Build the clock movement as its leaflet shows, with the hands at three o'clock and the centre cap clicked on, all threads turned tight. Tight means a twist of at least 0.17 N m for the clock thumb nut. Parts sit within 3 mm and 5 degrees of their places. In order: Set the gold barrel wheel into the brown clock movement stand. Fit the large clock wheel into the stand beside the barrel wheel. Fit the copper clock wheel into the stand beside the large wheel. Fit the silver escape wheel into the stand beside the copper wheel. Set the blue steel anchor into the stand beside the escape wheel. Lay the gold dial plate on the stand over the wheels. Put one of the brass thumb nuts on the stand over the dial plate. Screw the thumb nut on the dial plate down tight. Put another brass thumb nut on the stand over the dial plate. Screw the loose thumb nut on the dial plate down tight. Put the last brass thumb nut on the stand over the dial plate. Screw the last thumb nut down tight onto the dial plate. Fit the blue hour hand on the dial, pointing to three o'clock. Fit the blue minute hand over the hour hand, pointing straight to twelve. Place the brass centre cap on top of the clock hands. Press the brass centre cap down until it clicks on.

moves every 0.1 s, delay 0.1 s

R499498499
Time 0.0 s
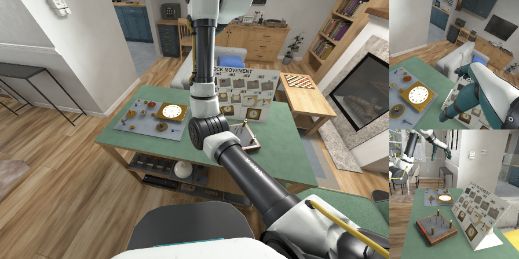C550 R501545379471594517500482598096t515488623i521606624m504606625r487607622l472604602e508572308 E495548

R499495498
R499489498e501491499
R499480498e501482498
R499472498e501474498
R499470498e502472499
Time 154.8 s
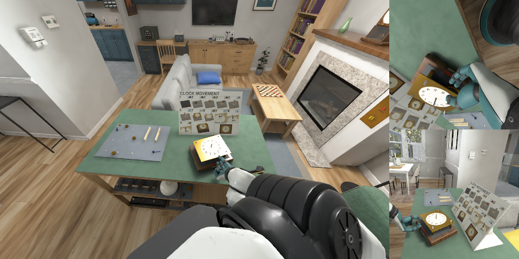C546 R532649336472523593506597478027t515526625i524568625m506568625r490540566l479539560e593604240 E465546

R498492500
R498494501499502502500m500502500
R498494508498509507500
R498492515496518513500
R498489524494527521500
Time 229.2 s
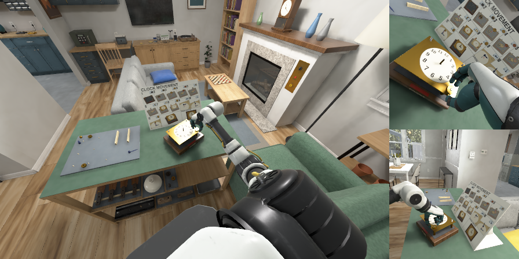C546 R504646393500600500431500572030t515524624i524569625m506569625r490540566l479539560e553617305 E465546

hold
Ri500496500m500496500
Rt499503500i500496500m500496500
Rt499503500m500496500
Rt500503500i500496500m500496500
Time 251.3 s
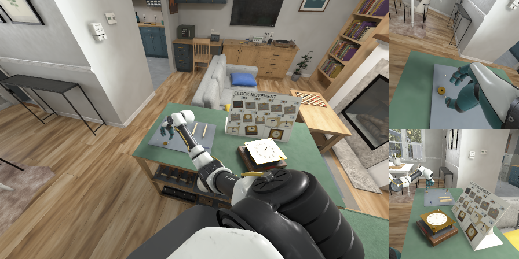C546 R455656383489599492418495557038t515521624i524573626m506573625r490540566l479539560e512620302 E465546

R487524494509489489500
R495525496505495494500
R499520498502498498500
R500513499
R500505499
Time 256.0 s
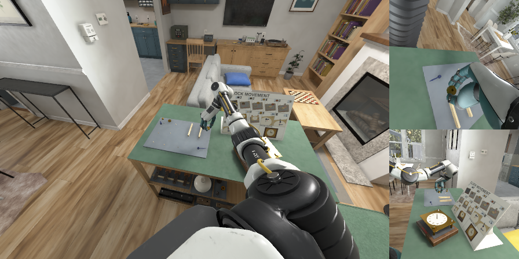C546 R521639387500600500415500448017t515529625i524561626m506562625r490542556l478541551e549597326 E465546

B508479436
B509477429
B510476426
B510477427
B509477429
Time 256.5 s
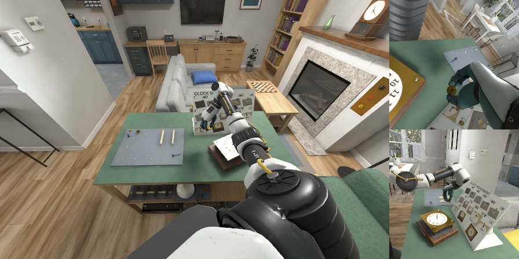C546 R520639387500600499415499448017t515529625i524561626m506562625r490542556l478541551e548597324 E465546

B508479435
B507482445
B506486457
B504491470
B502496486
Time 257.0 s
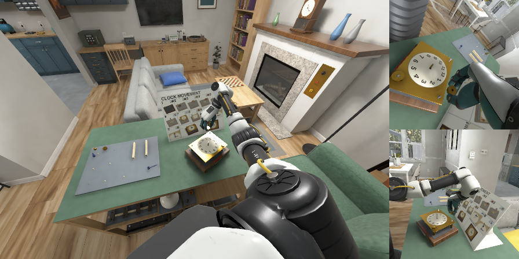C546 R520639386499600499415499448017t515529625i524561626m506562625r490542556l478541551e548597324 E465546

hold
hold
hold
hold
hold
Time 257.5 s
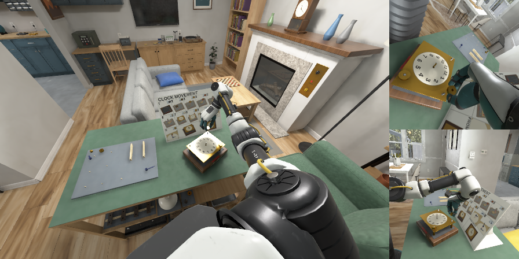C546 R520639387500600500415500448017t515529625i524561626m506562625r490542556l478541551e549597325 E465546

hold
R500499498
R500502498
R500508498
R500513499
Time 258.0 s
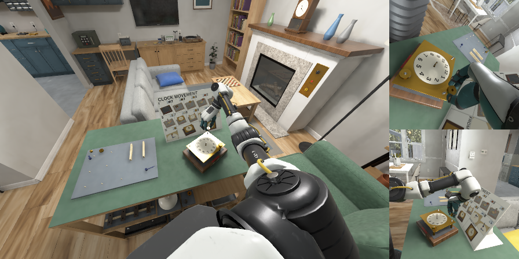C546 R520641387500600500415500448017t515529625i524561626m506562625r490542556l478541551e548598325 E465546

R500512499
R501508498
hold
R500500498
hold
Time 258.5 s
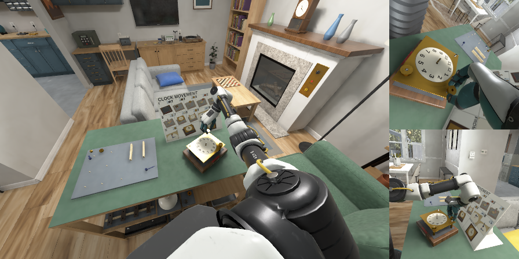C546 R521645387500600499415499448017t515529625i524561626m506562625r490542556l478541551e547598324 E465546

hold
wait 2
R499498497501499501500
hold
R500499498
R500501498
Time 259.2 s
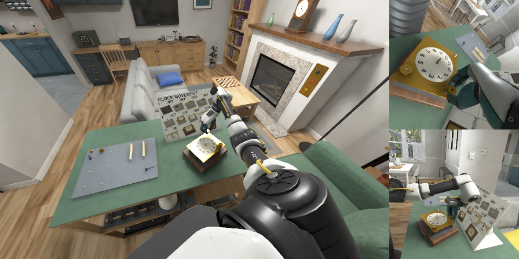C546 R520645387499600500415499447017t515529625i524561626m506562625r490542556l478541551e547599324 E465546

R499502498
R500503498
R500503498
R500503498
R500503498
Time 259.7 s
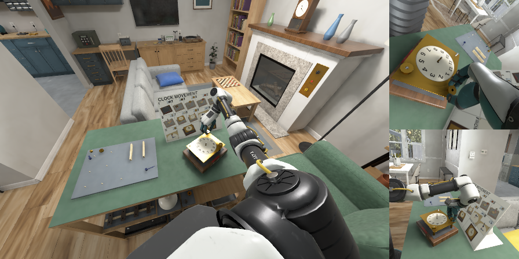C546 R520648387499600500415499447017t515529625i524561626m506562625r490542556l478541551e546599324 E465546

R500502498
hold
hold
hold
hold
R500500499500520499500
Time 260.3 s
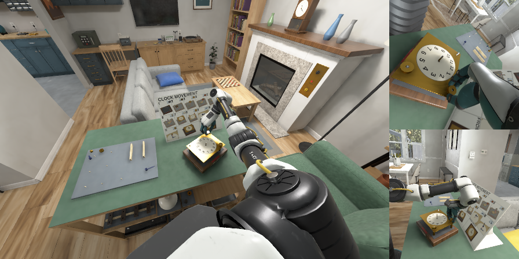C546 R520649387499600500415499447017t515529624i524561626m506562625r490542556l478541551e546599324 E465546

R500500499500541499500
R500499499500551499500
R500499499500550500500
R500500499500548501500
R499499499501546501500
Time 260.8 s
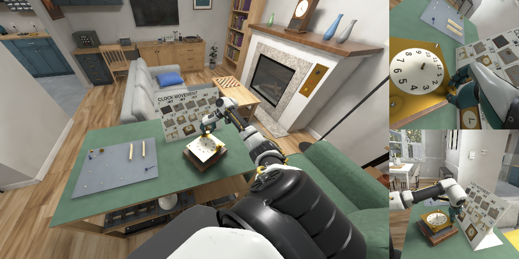C546 R520649387501600500402501522017t514530624i524561626m506562625r490542556l478541551e570604310 E465546

R499499499501545501500
R499499499500545501500
R499499499500545501500
R499500499500547500500
R499500499500550499500
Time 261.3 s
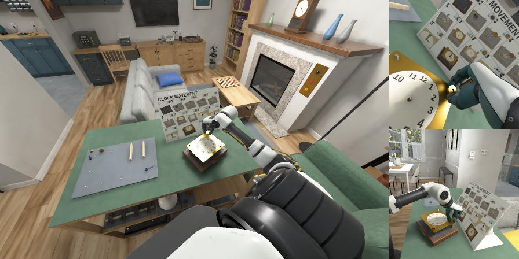C546 R520649387499600500447500585017t514530624i524561626m506562625r490542556l478541551e574611298 E465546

R499499500500554499500
R499499500500556499500
R499500500500556499500
R499500500500557499500
R499499500500557499500
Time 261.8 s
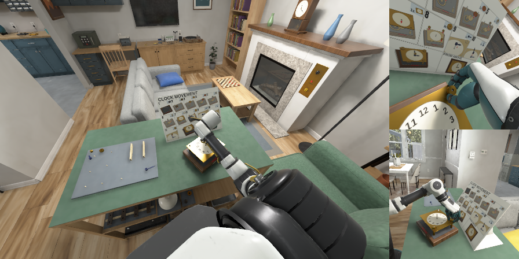C546 R521649388499600500540501592017t514529625i524561626m506562625r490542556l478541551e544625296 E465546

R499499499500557499500
R499499499500557499500
R499499499499557499500
R499499499499548499500
R499499499500528499500
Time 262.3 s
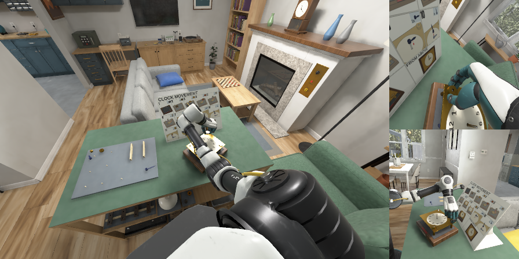C546 R521649388500600500598500520017t513530624i524561626m506562625r490542556l478541551e521618307 E465546

R499499499500510500500
Rt504515496r500501499l500501500
hold
hold
hold
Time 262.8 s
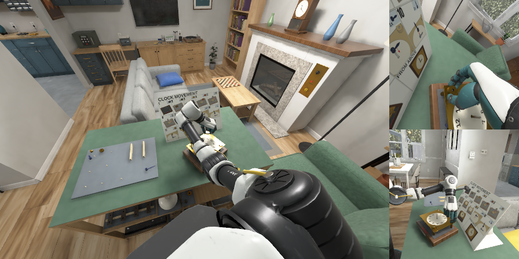C546 R521649388500600500599500512017t513530624i524561626m506562625r490543556l478542551e519616309 E465546

hold
R500499499500499500500t502508498i499496499m500496499
R500498499500494500500t500499500i500499500m500499500
R500498499500474500500t500498500i500502500m500502500
R500499499500452500500t500496500i500504500m500504500
R501499498500440500500t500495500i500508500m500506500r500499502l500499501
R501498498501437500500t501495500i500507500m500506500r500498506l501498505
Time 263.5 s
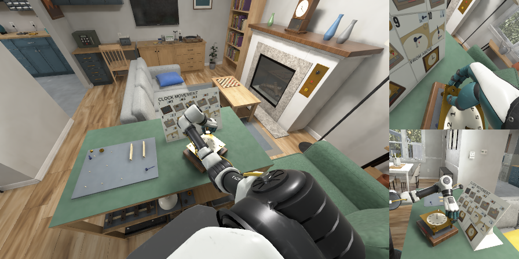C546 R521649388500600499584500554024t513526625i524564626m506565626r490543556l478542551e525621303 E465546

R500497499501437500500t502499500i500504500m500503500r500499504l500499503
R499498499501437500500r500497504l501498505
R498498499500438501500r500499505l500499504
R498498498500441501500
R498497498500446501500
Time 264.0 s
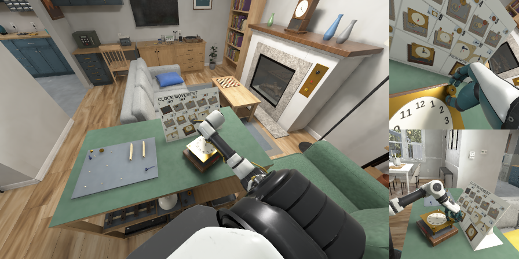C546 R520649388501600500481500598030t515524625i524569626m506569626r490540564l478539558e563619295 E465546

R499497499500450501500r500500502l500500501
R499498499500453501500
R500498500500455501500l501500501
R500498500499456501500
R500497500499456501500
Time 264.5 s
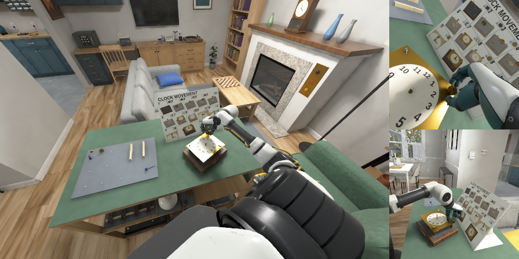C546 R520649387501600500414501552030t515524625i524569626m506569626r490540566l479539559e575605304 E465546

R499497500500454501500
R499498500500452500500
R499498499500450500500
R499498498500449500500
R499497498499453500500
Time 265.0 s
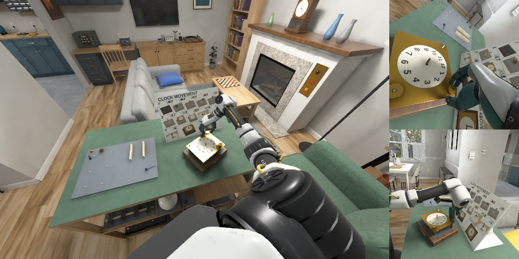C546 R520649387500600501402500479030t515524625i524569626m506569626r490540566l479539559e561603316 E465546

R498497497499471499500
R499497497499489499500
hold
hold
hold
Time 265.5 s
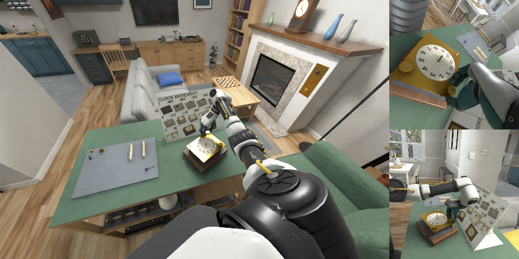C546 R520649387500600500415500447030t515524625i524569626m506569626r490540566l479539559e546599324 E465546

hold
R499498498500501500500t500505500i500494500m500494500
R499498498500502500500
R500498498501503500500t500505500i500493500m500494500
Rt500500499i500493500m500494500
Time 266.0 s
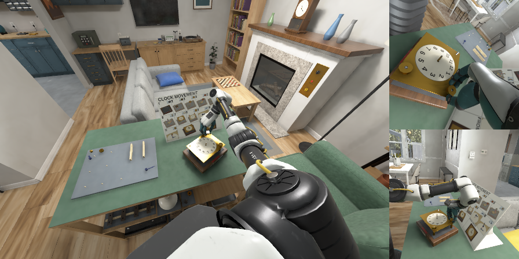C546 R520649387500600500414500449022t515527625i524564626m506564626r490540566l479539559e547599324 E465546

R500498497500502500500i500493500m500494500
R500498498500506500500t500502499i500497499m500499499
R501498499500522499500t501509498i499497498m500499498r500501499
R502499500500540499500t502515497i499495497m500497497r500500497l500500497
R501498498500549500500t502517496i498492497m500494497
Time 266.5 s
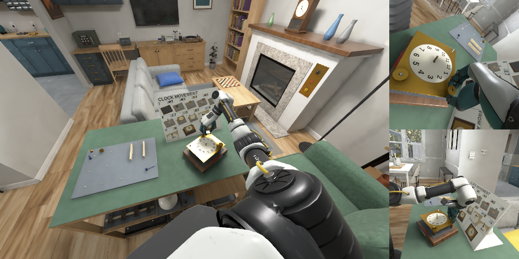C546 R521649387501600500403501477018t515529624i524562626m506562625r490540565l479539559e557603318 E465546

R500497498501549501500t502514496m500493497r500500497
R499498499501547501500t502512497i498490497m500492497r500500497l501500498
R499498499501546501500t503512497l501501498
R499497499501545501500r500500497l500501498
R499498499500545501500i498491497r500500497l500500498
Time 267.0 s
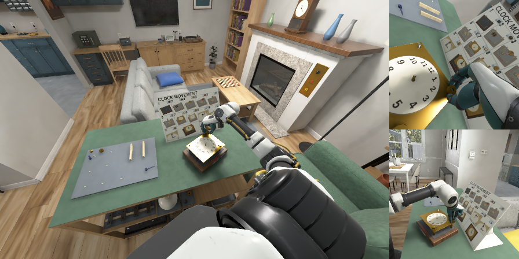C546 R520649387500600500417500555017t514530624i524561626m506561625r491540561l479540555e576605303 E465546

R499498499500547500500
R499498499501548500500t504513496r499501497l500500498
R499498499501551499500
R499498500501555499500
R499498500500560499500r500501499l500501499
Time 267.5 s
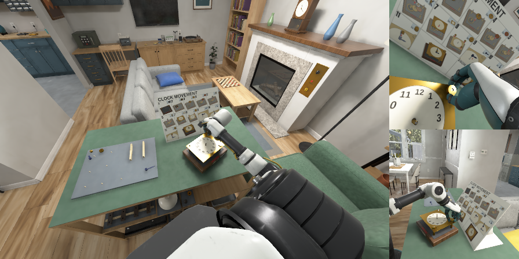C546 R520649387499600500489500599017t515529624i524561625m506561625r490541557l478540552e561620295 E465546

R499498500500562500500
R499498499500563499500
R499498499500562499500m500494498r500502499l500501499
R499498499499563499500
R499498500499564499500
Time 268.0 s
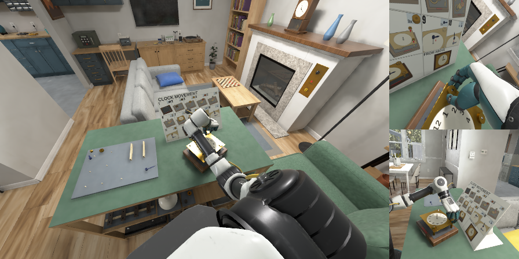C546 R521649388499600500583501556017t515528624i524560625m506560625r490543556l478542551e529623301 E465546

R498497499499552499500
R498497499500529498500t504515496i499493498
R499497499
hold
hold
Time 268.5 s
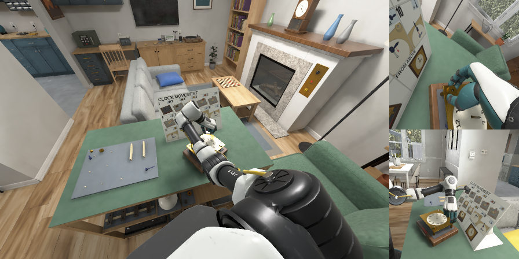C546 R521649387500600500599500512017t514529624i524560625m506561625r490543556l478542551e520617309 E465546

hold
hold
R499497500500499500500t503512497i498494498
R499497499500494501500t501505499i499497499m500498499
R499498500500474501500t500499500i500501500m500501500
R499498500500452500500t500497500i500503500m500503500
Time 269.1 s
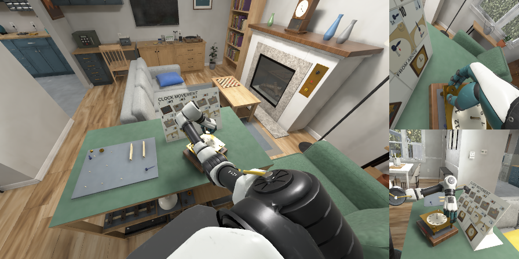C546 R521649387499600500597500526019t514528624i524561626m506562625r490543556l478542551e522619306 E465546

R499498499500440500500t500495500i500505500m500504500
R500498498500437500500t501495500i500508500m500507500r500499504l501498502
R500498498501436500500t501498500i500506500m500506500l500499503
R499498498501437500500t501501500i500503500m500504500r500498507l501498506
R499498498500439500500m500501500l500499504
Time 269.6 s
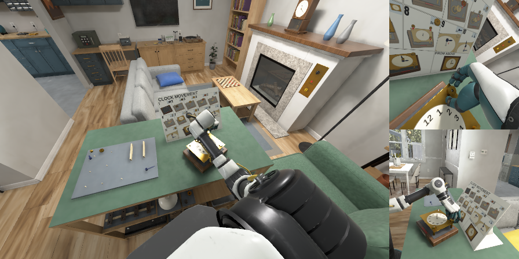C546 R521649388500600500523500597031t515523624i524569626m506569625r490542560l478541554e550624295 E465546

R498498498500441500500r500500503
R498498498500445501500r500500502l500500502
R499498498500450501500r500500502
R500499499499454501500
R500499499499455501500r500500502l500500501
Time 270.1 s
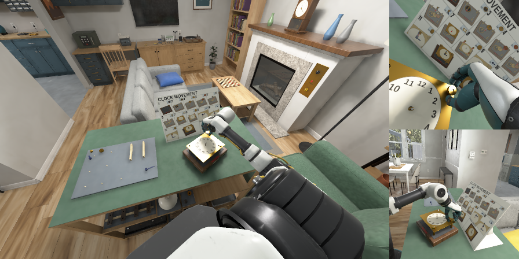C546 R520649387501600500434500576030t515525624i524569626m506569625r490541565l478540558e575609300 E465546

R499498500500456501500r500499501
R500498500500456501500
R500498500499454500500l501500501
R500498499499452500500l501499501
R499498499500450500500
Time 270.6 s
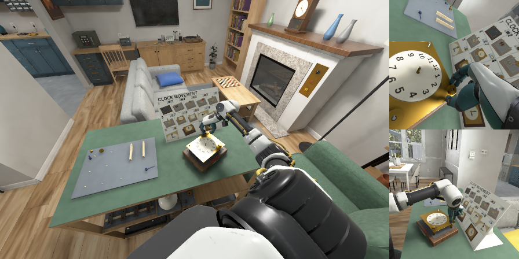C546 R520649387501600500400501506030t515525624i524569626m506569625r490540566l479539559e566604312 E465546

R499498498500448500500
R498498497499453500500
R498497497499472500500
R499497497499489499500
hold
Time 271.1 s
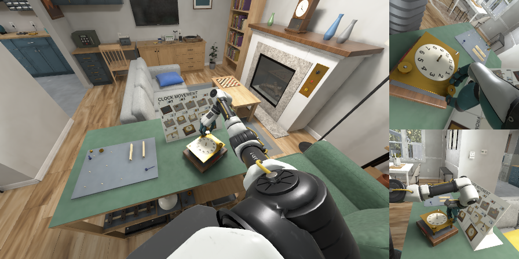C546 R520649387499600500415500447030t515525624i524569626m506569625r490540566l479539560e547599324 E465546

hold
hold
hold
R499498498500501500500t500504500i500494500m500495500
R499498498500502500500
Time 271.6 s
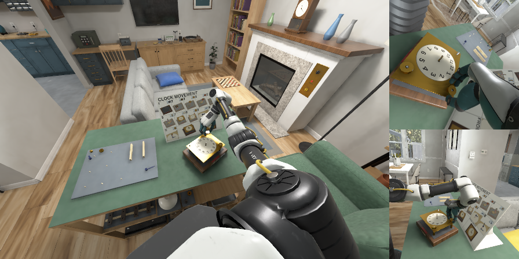C546 R520649387500600500415500448028t515525624i524568626m506569626r490540566l479539560e546599324 E465546

R500498498500503500500i500494500m500495500
R500498498500503500500t500498500i500494500m500494500
Ri500494500m500495500
R499499498501505500500i499499500m500494500
R500499499501522499500t500504500i499497499m500498499
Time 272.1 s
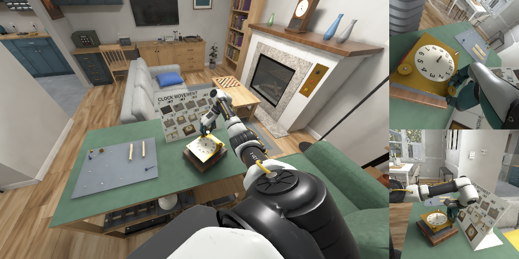C546 R520649387500600500412500452021t515524624i524561626m506561626r490540566l479539560e548600323 E465546

R502499500500541499500t500510498i499495498m500497498r500501498l500501498
R502498499500549501500t501515497i499492498m500496497r500500497l500500497
R501497498501549501500i498491497m500493497l501500497
R500497498501547501500r500500497l501500497
R499498499500546501500t503511497m499492496r500500497
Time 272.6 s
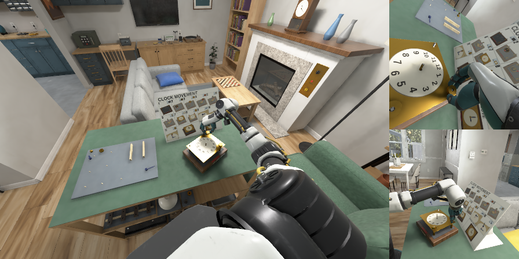C546 R520649387501600500404501527017t514529624i524561626m507561625r491540563l479539556e571604308 E465546

R499498499500546501500l500500498
R499498499501546500500t504511497r500500497l500500498
R500498499501546500500
R500498499501547500500m500494497r500501497l500501498
R499498499500551500500
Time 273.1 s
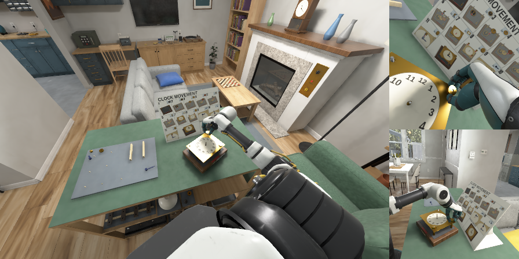C546 R520649387500600500453500588017t515529624i524560626m506560625r491540559l479540553e572612297 E465546

R499497499500556499500
R499497499500560499500m500494498r499501499l500501499
R499498499501562499500
R499498499500563499500
R499498498500563499500r500501499l500501499
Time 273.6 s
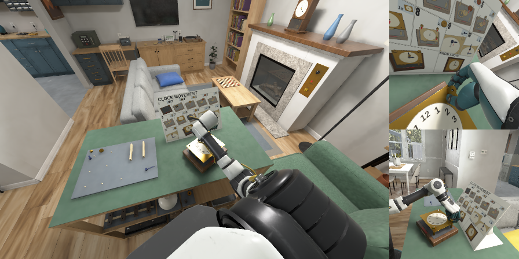C546 R521649388499600500541500591017t515528624i524560626m506560625r490541557l478541552e547625295 E465546

R499498498500564499500
R499498499500563499500
R498497499499552499500
R498497498499529499500
hold
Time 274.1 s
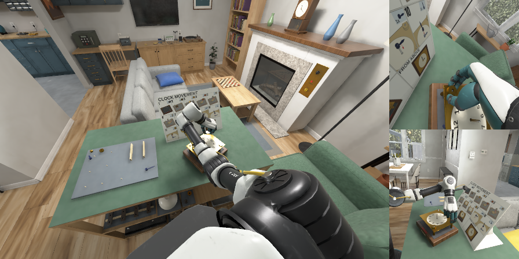C546 R521649387500600500599500513017t514528624i524560626m506560625r490542556l478542551e520617308 E465546

hold
hold
R498497499
Rt503511497i499492497r500501500
R499497499t501505499i499496499m500498499
R499497499500498500500t500499500i500501500m500501500r500499500
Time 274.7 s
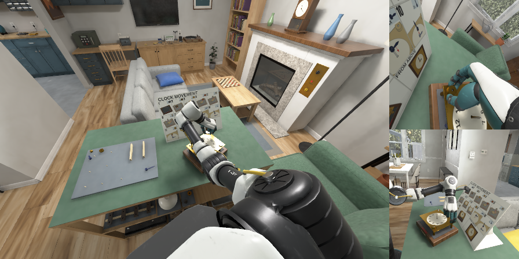C546 R521649387500600500599500512017t515528624i524560626m506561625r490543556l478542551e519616309 E465546

R499497499500481500500t500497500i500503500m500503500r500499500
R499498499500457500500t500495500i500504500m500504500
R500498499501442500500t500495500i500508499m500507499r500499502l500499501
R500498498501437500500t500499500r500499506l501498505
R500498498500437500500i500504500m500504500l500499504
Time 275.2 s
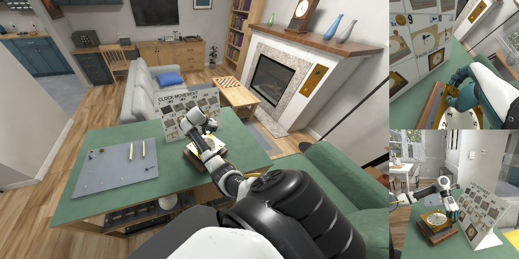C546 R521649388500600500567500574030t514523624i524569625m506568625r490541558l478541552e534625298 E465546

R500499499500437500500l501498504
R499498499500439501500r500500502l501498503
R498498499500441501500i500499500m500499500r500500502l501499503
R498498498500444501500r500500502l500500502
R499498498500449501500r500500502
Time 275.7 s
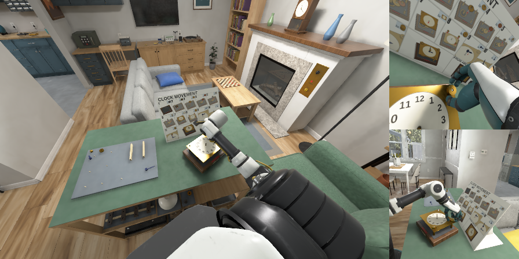C546 R520649387501600500468500595030t515525624i524569626m506569625r490540564l479539558e567617296 E465546

R499498499500452501500r500500502l500500502
R500498500500454501500
R500498500499455501500
R500498500499455501500
R499498500499453501500
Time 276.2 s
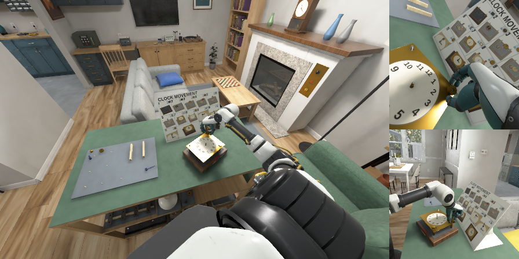C546 R520649387501600500409501541029t515525624i524569626m506569625r490540566l479539560e574605306 E465546

R499498500499452500500
R499498499500451500500
R499498499500449500500
R499498498499451500500
R498497497499467500500
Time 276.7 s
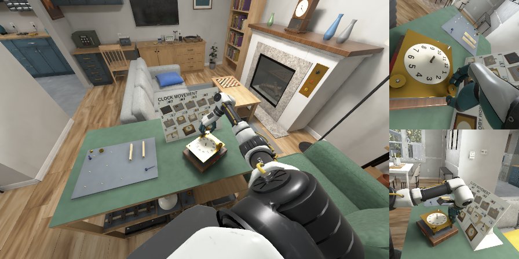C546 R520649387500600501409500458029t515525624i524569626m506569625r490540566l479539560e550601322 E465546

R499497496499486499500
hold
hold
hold
hold
